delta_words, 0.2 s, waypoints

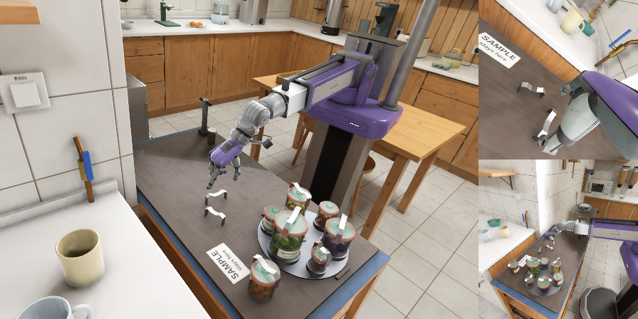R 12 565 745, 0 100 0, -80 0 -60, 53, tips 15 -2 122, 15 96 121, 6 37 87, -8 31 78, -18 32 70. Base. Camera 674, 6 54 84, 99 -11 0

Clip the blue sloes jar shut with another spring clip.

R left 15 down 20 away 12 cw 4 close 1t500500500i500500500m500500500r500500500l500501501
